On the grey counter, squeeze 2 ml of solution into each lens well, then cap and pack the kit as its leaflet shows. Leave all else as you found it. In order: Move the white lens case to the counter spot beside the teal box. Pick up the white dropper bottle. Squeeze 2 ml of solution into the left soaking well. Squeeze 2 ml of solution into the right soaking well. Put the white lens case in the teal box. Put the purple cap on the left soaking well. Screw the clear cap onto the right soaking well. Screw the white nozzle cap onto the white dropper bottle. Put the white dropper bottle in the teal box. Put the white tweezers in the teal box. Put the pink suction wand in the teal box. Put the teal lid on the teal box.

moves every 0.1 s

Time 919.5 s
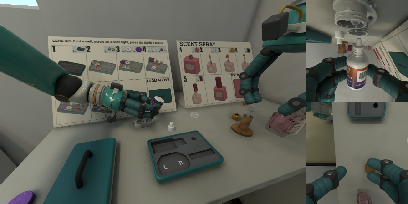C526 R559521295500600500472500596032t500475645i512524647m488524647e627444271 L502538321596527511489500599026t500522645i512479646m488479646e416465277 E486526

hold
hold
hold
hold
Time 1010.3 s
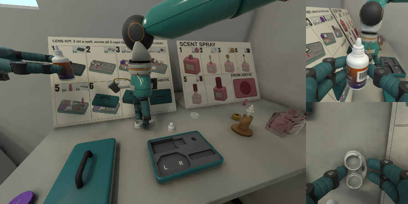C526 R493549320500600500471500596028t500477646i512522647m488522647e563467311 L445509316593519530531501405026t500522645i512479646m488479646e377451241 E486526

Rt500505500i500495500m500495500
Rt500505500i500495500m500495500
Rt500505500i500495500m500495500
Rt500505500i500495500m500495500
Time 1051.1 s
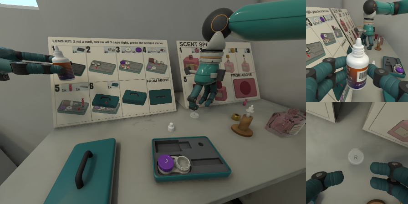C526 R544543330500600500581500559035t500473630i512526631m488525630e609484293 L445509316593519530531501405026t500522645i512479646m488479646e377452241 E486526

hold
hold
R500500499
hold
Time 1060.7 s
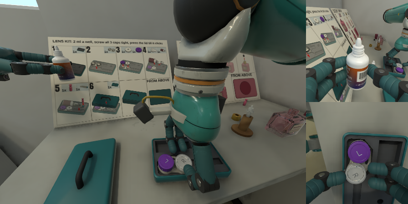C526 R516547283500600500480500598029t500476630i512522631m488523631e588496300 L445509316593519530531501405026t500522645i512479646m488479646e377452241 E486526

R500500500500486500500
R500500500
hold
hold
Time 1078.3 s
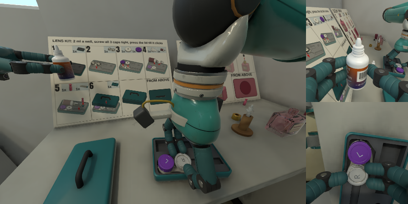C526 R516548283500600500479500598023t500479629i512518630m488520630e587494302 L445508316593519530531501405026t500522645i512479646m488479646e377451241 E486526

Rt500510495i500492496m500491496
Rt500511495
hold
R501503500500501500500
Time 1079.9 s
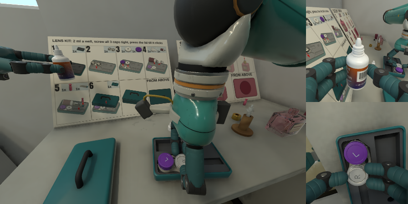C526 R516548282500600500511500599022t500479629i512518630m488520631e588497300 L445508316593519530531501405026t500522645i512479646m488479646e377451241 E486526

hold
R500500501500496500500
R500499500500491500500
R500499500500493500500
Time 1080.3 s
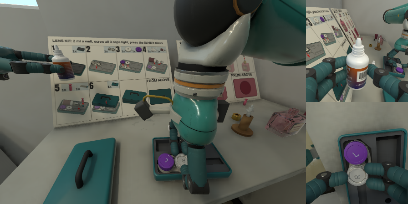C526 R516548282500600500504500600022t500479629i512518630m488520631e588496300 L445508316593519530531501405026t500522645i512479646m488479646e377451241 E486526

hold
hold
Rt500510496
Rt500505498i500496498m500495498
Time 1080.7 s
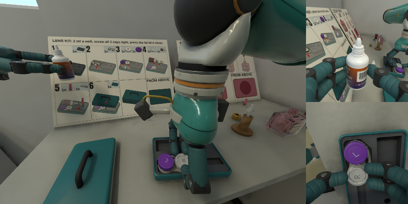C526 R516548282500600500502500600022t500479629i512518630m488520631e588496301 L445508316593519530531501405026t500522645i512479646m488479646e377451241 E486526

Rt500499500i500501500m500500501
Rt500498500i500502500m500502500
Rt500497500i500503500m500503500
Rt500496500i500504500m500505499
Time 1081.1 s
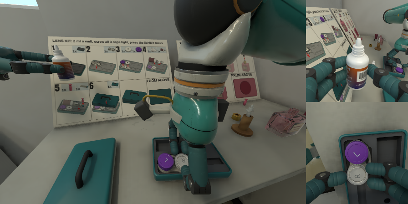C526 R516548282500600500502500600027t500477629i512520630m488522631e588496301 L445508316593519530531501405026t500522645i512479646m488479646e377451241 E486526

Rt500496500i500506500m500504500
hold
Ri500503500
hold
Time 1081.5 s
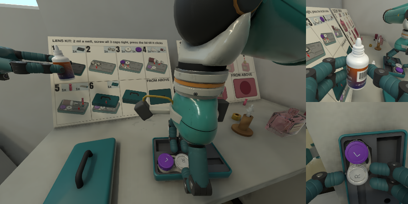C526 R516548282500600500502500600034t500474629i512525631m488525631e588496301 L445508316593519530531501405026t500522645i512479646m488479646e377451241 E486526

hold
hold
hold
hold
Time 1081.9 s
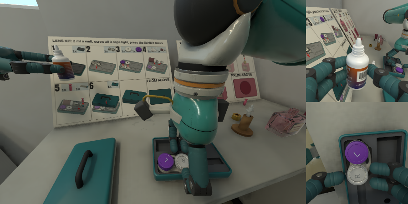C526 R516548282500600500502500600034t500474629i512525631m488525631e588496301 L445508316593519530531501405026t500522645i512479646m488479646e377451241 E486526

hold
hold
R500489503500497500500t500504500i500498500m500497500
R501479509500491500500t500503499m500498499
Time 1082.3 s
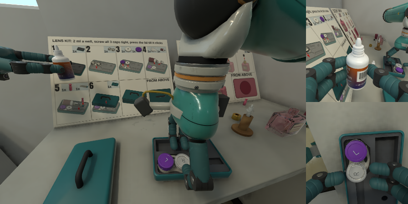C526 R516544283500600500499500600032t500475629i512524631m488524631e588495301 L445508316593519530531501405026t500522645i512479646m488479646e377451241 E486526

R501482523500478500500t500507497i500495498m500495498
R501493535500465500500t500501500i500499500m500499500
R501500542500458500500t500504499i500496499m500496499
R501504544500455500500t500499502i500499501m500500501
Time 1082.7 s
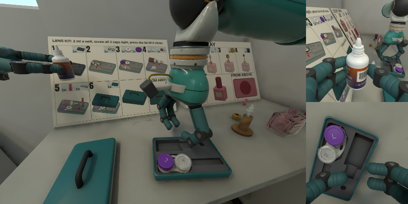C526 R516542298500600500450500586025t500479628i512521630m488521630e590487303 L445508316593519530531501405026t500522645i512479646m488479646e377451241 E486526

R501505544500455500500t500501500i500497500m500497500
R501504541500458500500t500499501i500501501m500501501
R501503532501467501500
R501502523501476501500t500499501
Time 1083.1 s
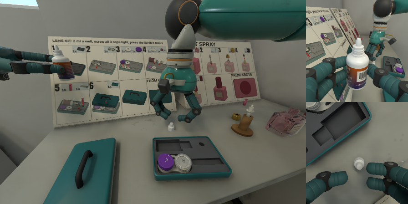C526 R517543314500600500412500548025t500479629i512521631m488521630e591484303 L445508316593519530531501405026t500522645i512479646m488479646e377451241 E486526

R501501512501487500500
R500501504500495500500
R500500500500499500500
hold
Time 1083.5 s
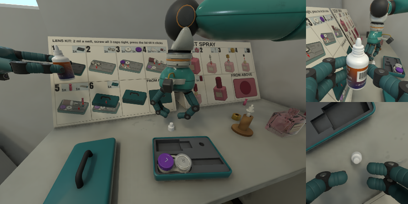C526 R517543316500600500409500541026t500478630i512521631m488521631e591483303 L445508316593519530531501405026t500522645i512479646m488479646e377451241 E486526

R500500500
hold
hold
hold
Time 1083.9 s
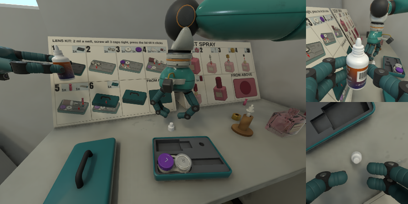C526 R517543316500600500409500541026t500478630i512521631m488521631e591483303 L445508316593519530531501405026t500522645i512479646m488479646e377451241 E486526

R499506496
R498513493
R498516492
R499516494
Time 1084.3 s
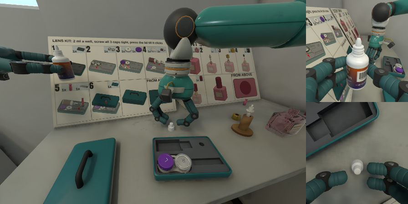C526 R516548313500600500409500541026t500478630i512521631m488521631e590486303 L445508316593519530531501405026t500522645i512479646m488479646e377451241 E486526

R499514497
R500512499
hold
R500503500
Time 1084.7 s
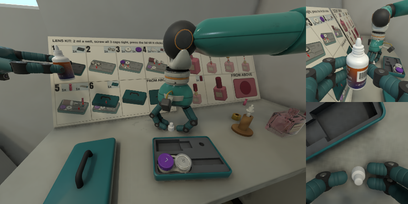C526 R516552313500600500409500541026t500478630i512521631m488521631e590488302 L445508316593519530531501405026t500522645i512479646m488479646e377451241 E486526

hold
hold
hold
R500501500
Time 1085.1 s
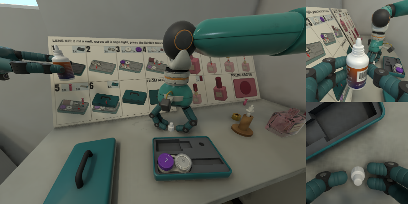C526 R516553313500600500409500541026t500478630i512521631m488521631e590489302 L445508316593519530531501405026t500522645i512479646m488479646e377451241 E486526

R500502500
R500503500
R500503500
R500503500
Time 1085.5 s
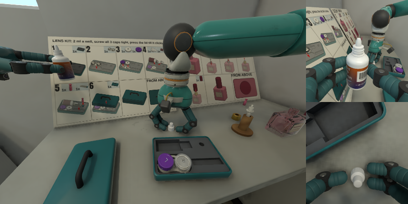C526 R516554313500600500409500541026t500478630i512521630m488521630e590489302 L445508316593519530531501405026t500522645i512479646m488479646e377451241 E486526

R500500500
hold
hold
hold
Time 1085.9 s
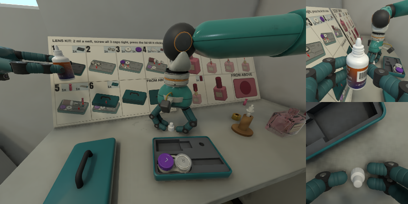C526 R516553313500600500409500541026t500478630i512521631m488521630e590489302 L445508316593519530531501405026t500522645i512479646m488479646e377451241 E486526

hold
hold
R500499499
R500499499500499500500
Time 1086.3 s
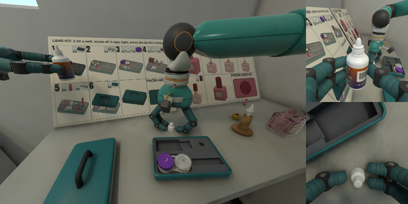C526 R516553313500600500409500541026t500478630i512521631m488521631e590489302 L445508316593519530531501405026t500522645i512479646m488479646e377451241 E486526

hold
hold
Rt500505500i500496500m500496500
Rt500506500i500495500m500495500
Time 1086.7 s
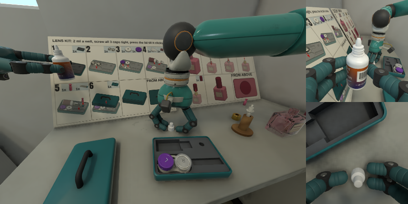C526 R516553313500600500408500540022t500480630i512520631m488520631e590489302 L445508316593519530531501405026t500522645i512479646m488479646e377451241 E486526

Ri500495500m500495500
Rt500503500i500495500m500495500
Rt500502500i500495500m500495500
Rt500502500i500495500m500495500
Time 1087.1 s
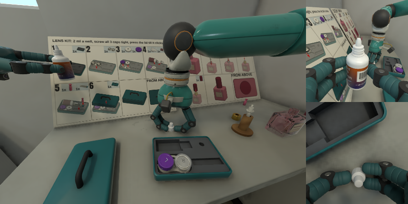C526 R516553313500600500408500540013t500484630i512514631m488514631e590489302 L445508316593519530531501405026t500522645i512479646m488479646e377451241 E486526

Rt500498500i500495500m500500499
Ri500495500m500501500
Rt500502498i500499499m500498499
Rt500505497i500499498m500496498
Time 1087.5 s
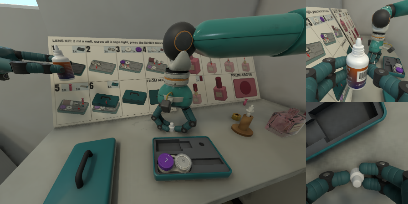C526 R516553313500600500408500540012t500483629i512511631m488514630e590489302 L445508316593519530531501405026t500522645i512479646m488479646e377451241 E486526

Rt500505498m500496499
hold
Ri500498499
hold
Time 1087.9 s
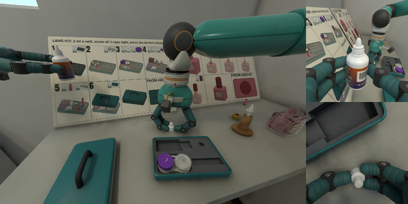C526 R516553313500600500408500540011t500485629i512512630m488513631e590489302 L445508316593519530531501405026t500522645i512479646m488479646e377451241 E486526

Rt500504499i500497499m500496498
hold
Rm500495498
Ri500496498
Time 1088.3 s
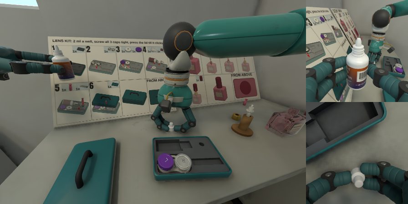C526 R516553313500600500408500540011t500485629i512512631m488513631e590489302 L445508316593519530531501405026t500522645i512479646m488479646e377451241 E486526

hold
hold
R500500500t500504498 L501510499500496500500
Rm500495497 L503521498500491500500
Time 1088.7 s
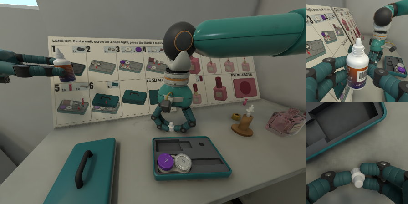C526 R516553313500600500408500540011t500485629i512512631m488513631e590489302 L445511315592519534534501406026t500522645i512479646m488479646e376452241 E486526

L505530497499486499500
L506534497499484500500
L505531497499486500500
Rt500505498i500495498m500494497 L504523498500489500500
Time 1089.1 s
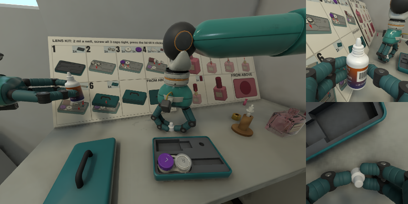C526 R516553313500600500408500540010t500485629i512512631m488513631e590489302 L447524315583519552553500415026t500522645i512479646m488479646e373461237 E486526

L502512499500494500500
hold
hold
hold
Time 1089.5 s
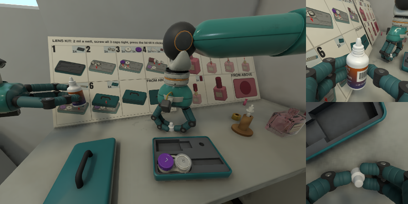C526 R516553313500600500408500540010t500485629i512512631m488513631e590489302 L447526315582519555556500417026t500522645i512479646m488479646e373464236 E486526

hold
hold
R500488500
R499474500
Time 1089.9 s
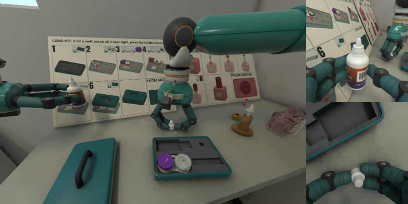C526 R516550313500600500408500540010t500485629i512512631m488513631e590488302 L447526315582519555556500417026t500522645i512479646m488479646e373464236 E486526

R499460500501499500500
R496454500500496500500
R487456501500483500500
R476464500500469499500
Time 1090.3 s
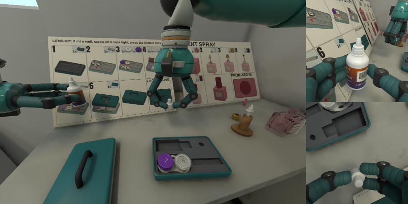C526 R512532313500600501403499524010t500485629i512512631m488513631e588479305 L447526315582519555556500417026t500522645i512479646m488479646e373464236 E486526

R468475500500461499500
R465484500499457500500
R464488500499455500500
R465488500500455500500
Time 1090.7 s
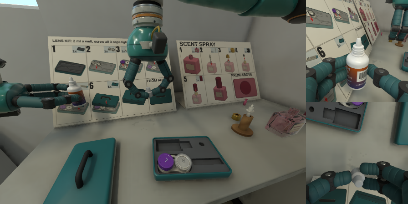C526 R498524313500600499408500461010t500485629i512512631m488513631e573475309 L447526315582519555556500417026t500522645i512479646m488479646e373464236 E486526

R465487500501455500500
R465488500501456500500e466488502
R464488500500455500500e465487501
R464487500500455500500
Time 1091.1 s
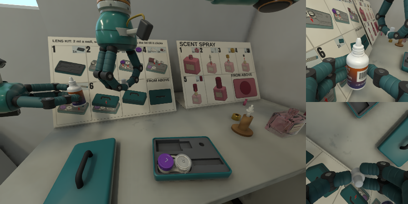C526 R482519313501600500451500413010t500485629i512512631m488513631e558471311 L447527315582519555556500417026t500522645i512479646m488479646e373464236 E486526

R465488500500455500500
R465487500501456501500
R465488500500456501500
R465487500500455500500
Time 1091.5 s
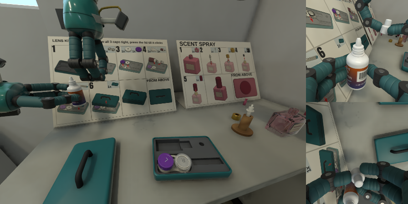C526 R469514313500600500507500400010t500485629i512512631m488513631e543467309 L447526315582519555556500417026t500522645i512479646m488479646e373464236 E486526

R465487500501455500500
R465488500501455500500
R466488500500456500500t500504499i500495497m500493496
R468490500500459500500
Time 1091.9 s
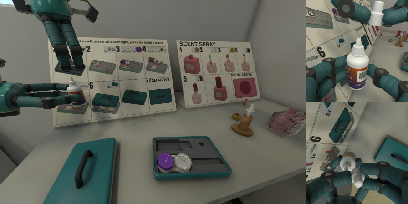C526 R453508313501600499572499430010t500485630i512511631m488513631e527462303 L447526315582519555556500417026t500522645i512479646m488479646e373464236 E486526

R477499500501470501500
R486508500501482501500
R494507501501492500500
R499503500500497500500
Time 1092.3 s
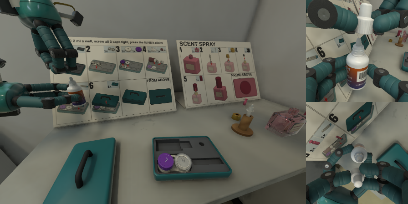C526 R447510313500600500586500449010t500484630i512511631m488512631e519462300 L447526315582519555556500417026t500522645i512479646m488479646e373464236 E486526

R500500500
hold
hold
hold
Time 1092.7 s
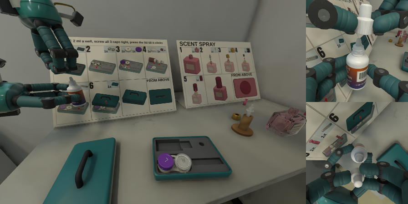C526 R447510313500600500587500450010t500484630i512511631m488512631e520462300 L447526315582519555556500417026t500522645i512479646m488479646e373464236 E486526

hold
hold
R506502506497500498500
R510505510495500496500
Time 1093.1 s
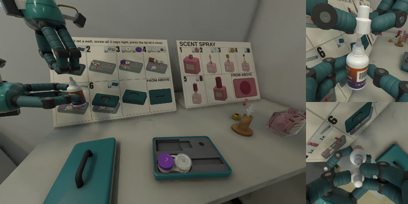C526 R449511314502600497586497450010t500484630i512511631m488512631e520462300 L447526315582519555556500417026t500522645i512479646m488479646e373464236 E486526

R508508508496500497500e499500499
R503510503
hold
hold
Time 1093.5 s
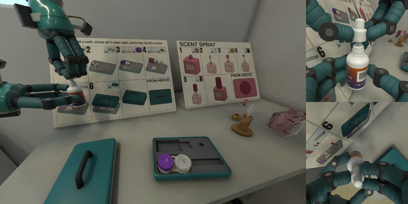C526 R450514316504600495586494450010t500484630i512511631m488512631e520463299 L447527315582519555556500417026t500522645i512479646m488479646e373464236 E486526

R500500500
hold
hold
R500502500
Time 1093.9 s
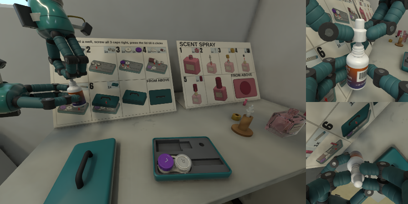C526 R450514316504600495586494450010t500484630i512511631m488512631e520463299 L447527315582519555556500417026t500522645i512479646m488479646e373464236 E486526

R500503500
R500503500
R500503500
R500503500
